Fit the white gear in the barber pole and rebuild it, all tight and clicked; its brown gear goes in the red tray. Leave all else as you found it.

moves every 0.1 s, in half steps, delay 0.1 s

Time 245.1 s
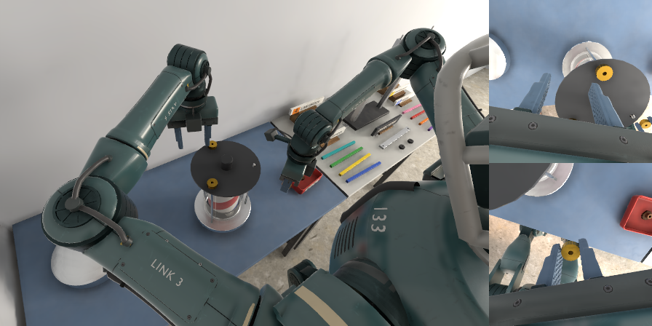C550 R546632341499600500530500595025e606553380 L480618351500600500595500532055e462576278

R442422514501464498500 L424542448500466500500
R428432517502464500500 L424548446500466500500
R420446519500464500500 L424548446500468500500
R426462519500468500500e454498480 L424548448500470500500
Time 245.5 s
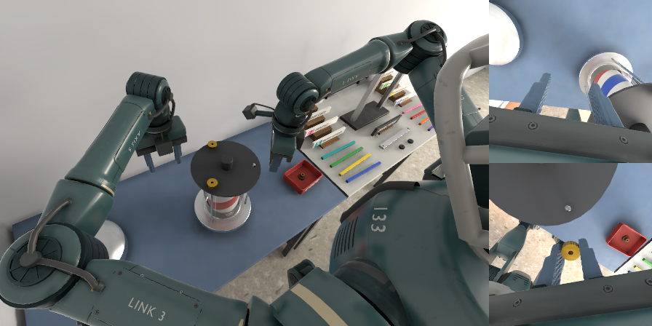C550 R531617345500600500503500600025e598551377 L463628339500600501583500555055e457581264

R448482514500474502500e466500485 L424548448498470500500
R471496509500482502500 L424548448498468500500
L424548448500468500500
R498502500 L424548448500470500500
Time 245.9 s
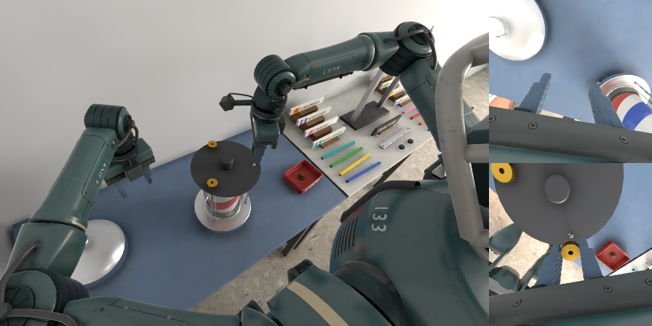C550 R523615347500600500489500599025e593551375 L446639327500600500568500573055e455584253

L424546448500470500500
L424548448500468500500
L426550448500468502500
L428550449500470502500
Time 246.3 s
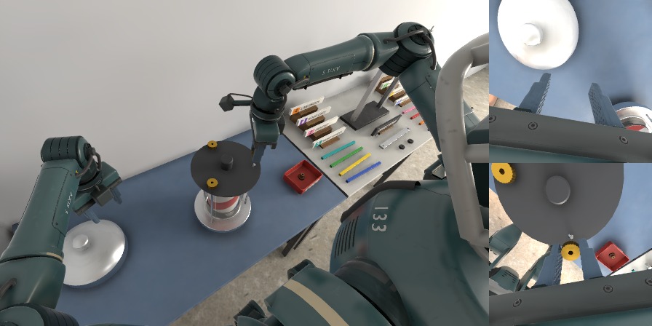C550 R523615347500600500489500599025e593551375 L429649316500600500548500588055e455588246

L429550451500470500500
L437548457500470500500
L453542468500476500500
L473530482500486500500
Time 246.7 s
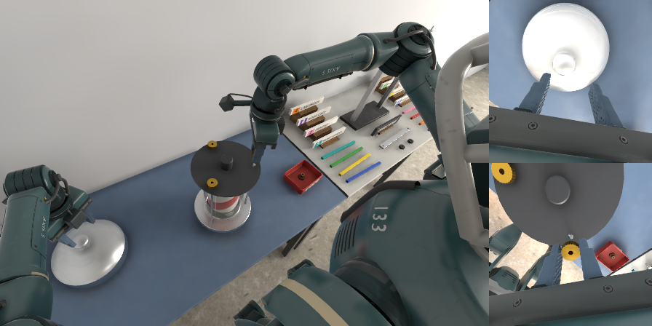C550 R523615347500600500490500599025e593551375 L416660307501600500529500596055e455591244

L490514492500494502500
hold
hold
hold
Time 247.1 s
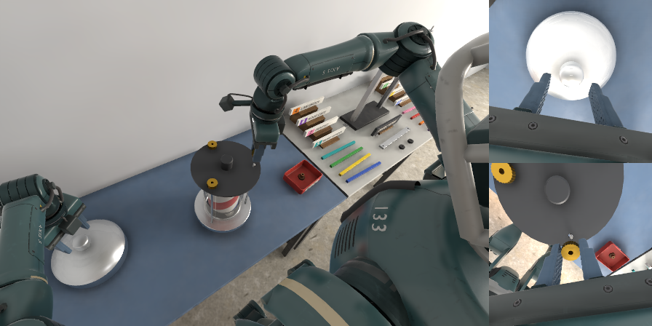C550 R523615347500600500490500599025e593551375 L414662306500600500526500597055e455592244

R500522502 L499518502
R500542502 L499536502
R500542502 L500544502e501508512
R500530500 L500542500e501510512
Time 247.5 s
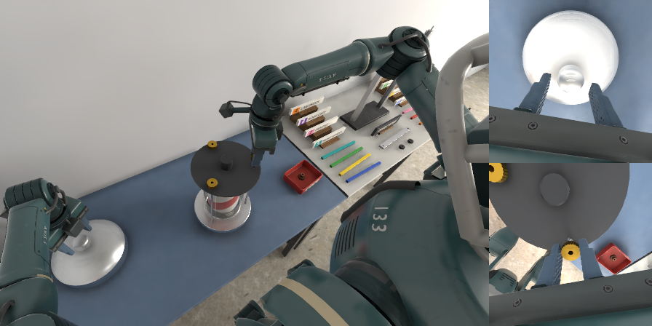C550 R523622348500600500490500599025e592554376 L414668306500600500526500597055e456593246

R500520500 L500530500500500500500
R500514500500508500500 L500520500500500500473
R500510500500546500500
R500504500500588500500e498482492 L500502500
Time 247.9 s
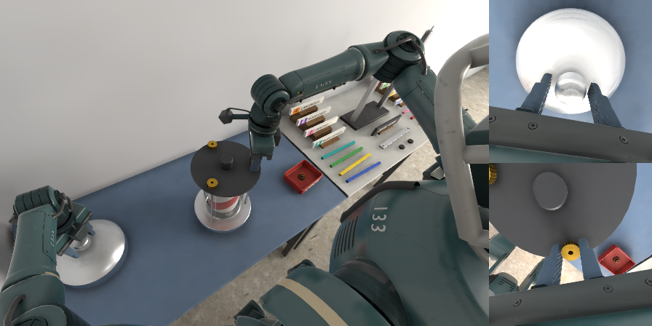C550 R523625347500600500504500600025e592555376 L414673306500600500526500597044e456595248

R500504500500608500500
R500504500500612500500 L500502500
R500504498498612500500e497476488
R500504498498612500500
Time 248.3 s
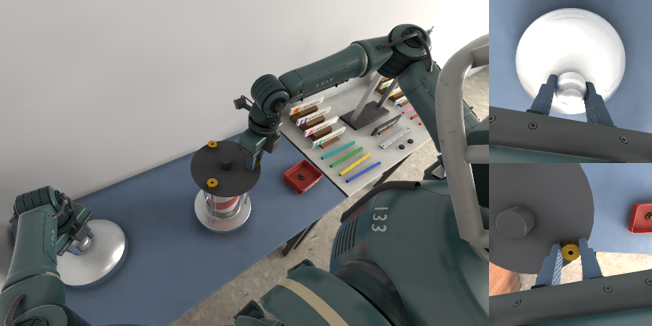C550 R524625348500600500577500564025e591550373 L414673306500600500526500597038e456595248

R499504496500612502500
R499504496500612502500
R497504497499612502500e496474482
R497504497499612502500
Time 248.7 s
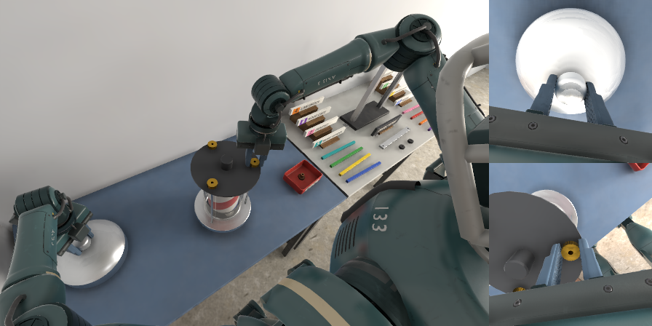C550 R524625348500600501599500485025e591545370 L414673306500600500526500597038e456595248

R497504497499612502500
R495504497499612502500e493472477
R495504497499612502500
R495504497499612502500
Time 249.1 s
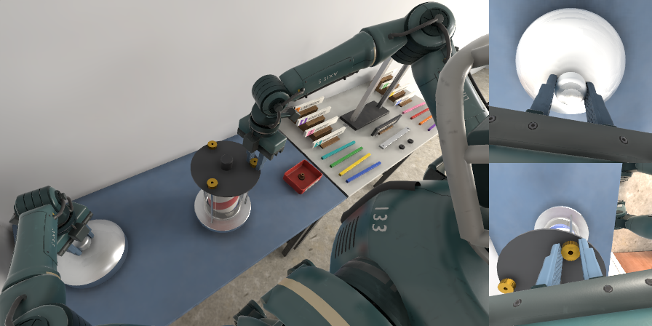C550 R524625348501600500555500416025e590539366 L414673306500600500526500597038e456595248

R493504497499612502500e491470469
R493504497499612502500
R496504499500612502500
R496504499500612502500
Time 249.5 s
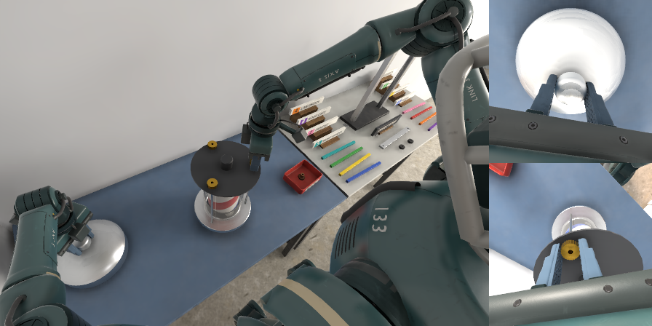C550 R524625348500600500474500404024e588532359 L414673306500600500526500597038e456595248

R495504497499612502500
R495504497499612502500
R495504497500612502500e489484472
R495504497500612500500e493494487
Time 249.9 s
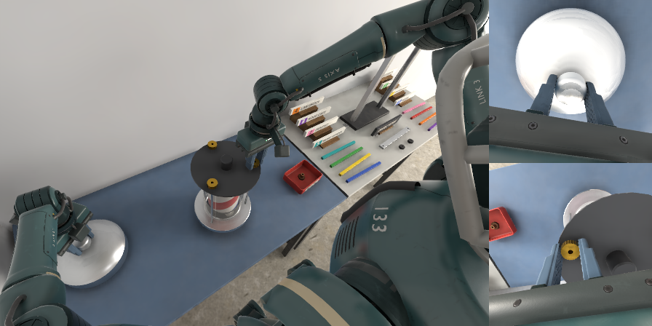C550 R524625348500600501410500456024e586528352 L414673306500600500526500597038e456595248

R495504497499612502500e497500497
R495504497499612502500e498500500
R495504497499612502500e498502500
R495504497499606502500
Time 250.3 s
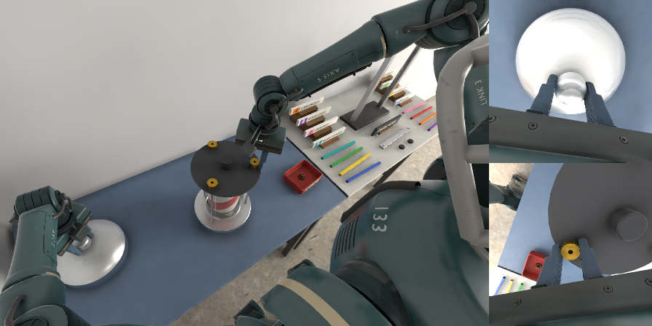C550 R524625348501600501408500538024e586527351 L414673306500600500526500597038e456595248

R495504497499566502500
hold
hold
hold
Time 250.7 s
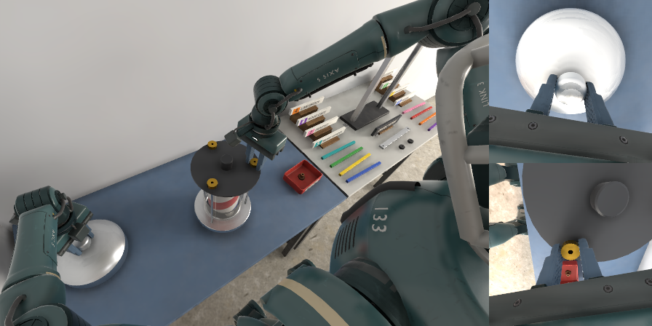C550 R524625348501600501422500563024e585526349 L414673306500600500526500597038e456595248

hold
hold
L498504500
hold
hold
R498500500500500500500
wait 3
R498500500500500500510
R498500500500500500509
hold
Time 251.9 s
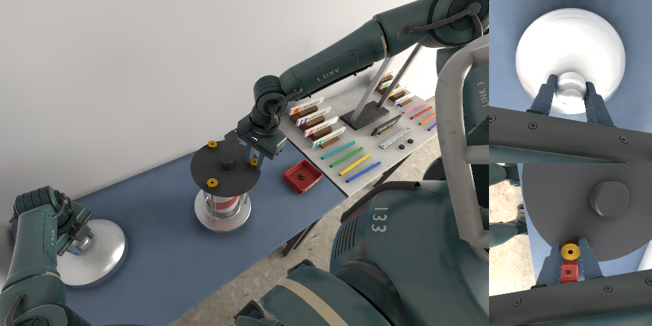C550 R524625348500600501422500563030e585526349 L414673306500600500526500597038e456595248

hold
R500502498500482500500e507510521
R500504498498436500500
R498504500500398500500
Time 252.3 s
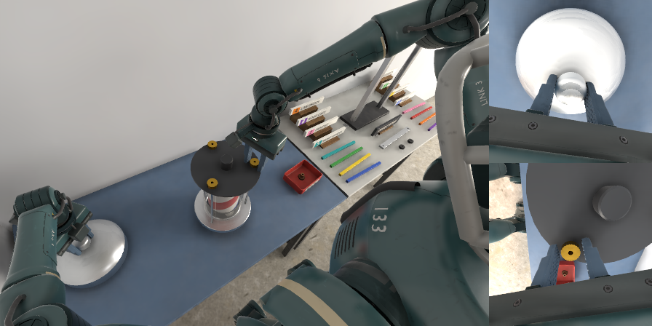C550 R524625347500600500410500544033e586529354 L414673306500600500526500597038e456595248

R498502500500386500500
R500500500500384500500
R500500502502384500500
R500500500502384500500
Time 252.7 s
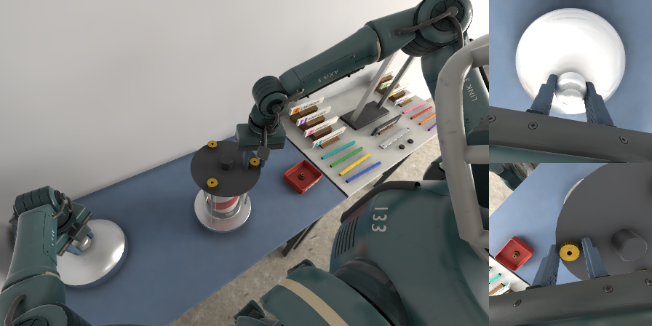C550 R524625347500600500409500459033e589535362 L414673306500600500526500597038e456595248

R498500500500382498500
R498500500500382498500
R500502500500384500500
R500502500502384500500
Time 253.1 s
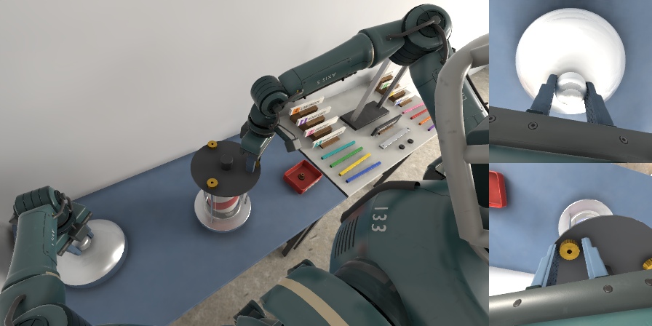C550 R524625347500600500475500403033e590543369 L414673306500600500526500597038e456595248

R500500500502382500500e504524516
R500500500500382500500
R500500500500384498500
R498500500500384498500e501524512
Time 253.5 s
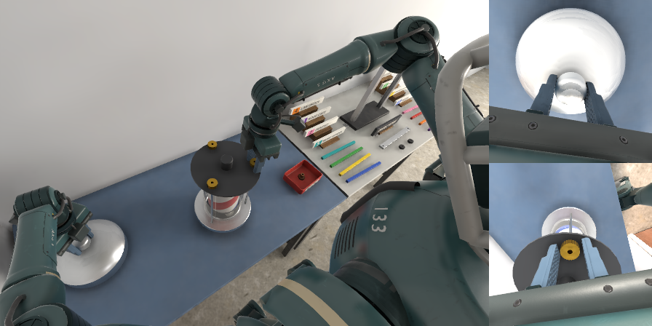C550 R524625347500600500560500420033e591549373 L414673306500600500526500597038e456595248

R498502500500382500500
R500502500500382500500
R500500500502382500500e500520508
R500500500502382500500
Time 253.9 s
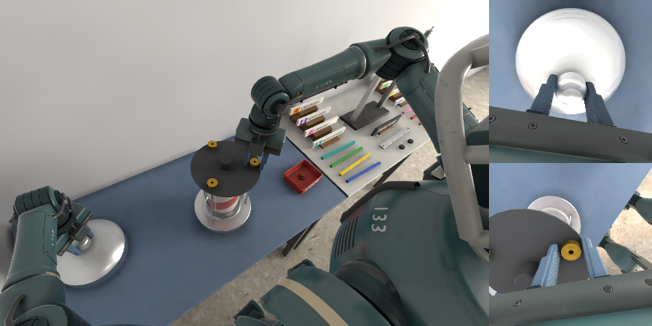C550 R524625347500600500600500497033e592554375 L414673306500600500526500597038e456595248

R500500500500384498500
R500502500500384498500e499518506
R500502500500382498500
R498500500500400500488
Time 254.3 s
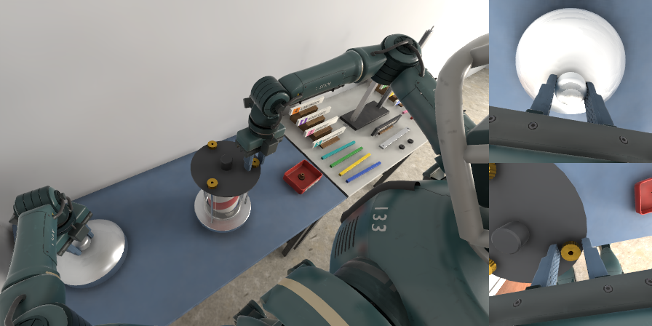C550 R524625347500600500565500576033e592559377 L414673306500600500526500597038e456595248

R499500502500446500500
R500500500
hold
R500500500500520500500
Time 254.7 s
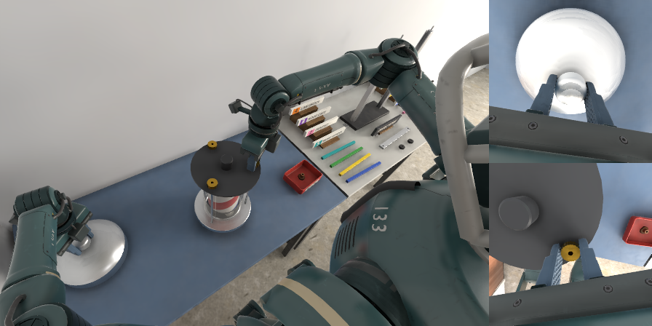C550 R524625347500600500545500589025e592560377 L414673306500600500526500597038e456595248

R500500500500564500494
R500500500500602500500e498478492
R500500498500616500500
R498500499500618500500
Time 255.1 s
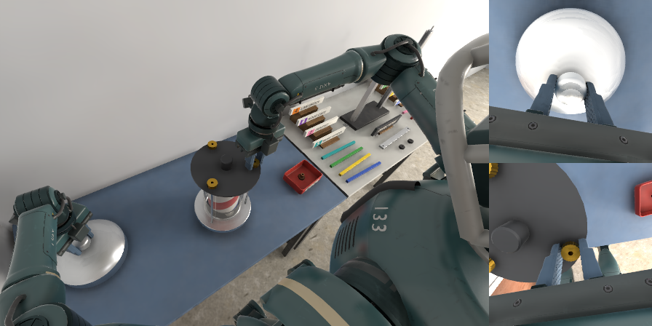C550 R524625348500600500591500542025e592557376 L414673306500600500526500597038e456595248

R498500499500618500500
R498500499500616502500e500476490
R498500499500616502500
R498500499500618502500
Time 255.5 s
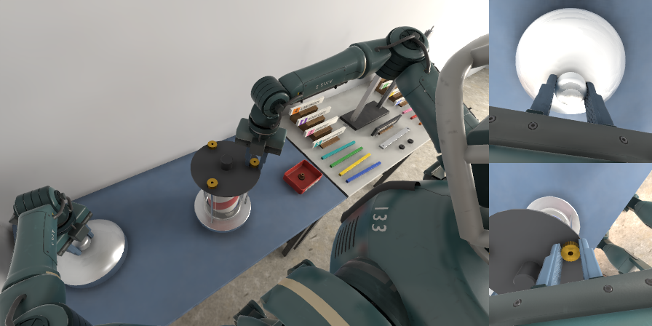C550 R524625348500600500590500456025e591552374 L414673306500600500526500597038e456595248

R496500499499618502500e497472486
R496500499499618502500
R496500499500618502500
R496500499500616502500
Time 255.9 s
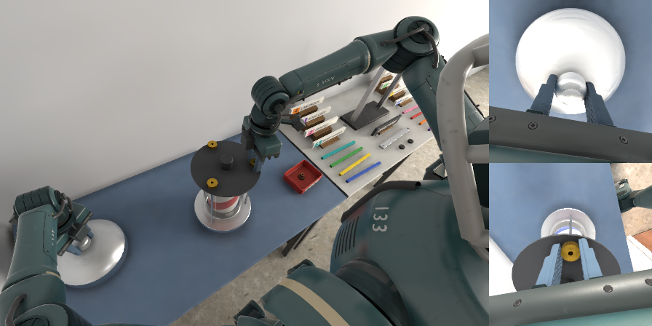C550 R524626348501600500522500402025e591547371 L414673306500600500526500597038e456595248

R496500499500616502500
R496500499500618502500e494466475
R496500499500618502500
R496500499500618502500
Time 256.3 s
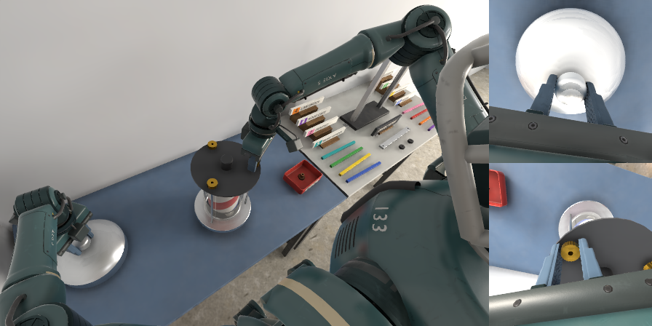C550 R524626347500600500437500422025e590540367 L414673306500600500526500597038e456595248

R496500499500618502500
R496500499500616502500
R496500499500616502500e489466462
R496500499499618502500
